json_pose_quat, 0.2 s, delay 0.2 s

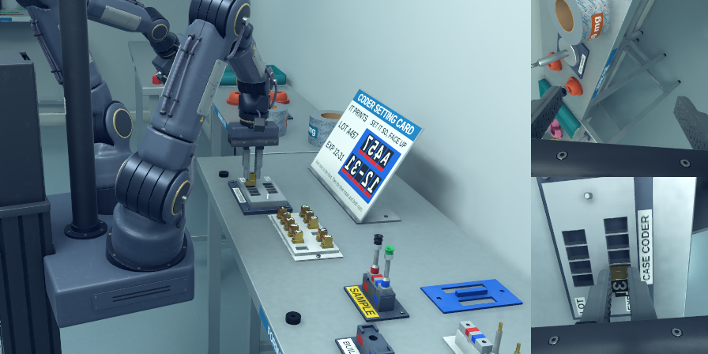R 364 13 60, 0 0 -100, -98 21 0, 15. L 349 409 208, 58 41 -71, -74 -11 -66, 110. Base. Camera -262 -1289 602, 42 83 -36, 90 -44 4
{"right": {"position": [0.364, 0.013, 0.060], "rotation": [0.001, 0.628, -0.778, 0.001], "gripper": 0.015}, "left": {"position": [0.349, 0.409, 0.208], "rotation": [0.365, -0.735, 0.560, -0.113], "gripper": 0.110}, "base": [0.000, 0.000, 0.000]}

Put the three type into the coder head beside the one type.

{"right": {"position": [0.364, 0.015, 0.055], "gripper": 0.008}, "left": {"position": [0.348, 0.409, 0.208], "rotation": [0.366, -0.735, 0.560, -0.113]}}
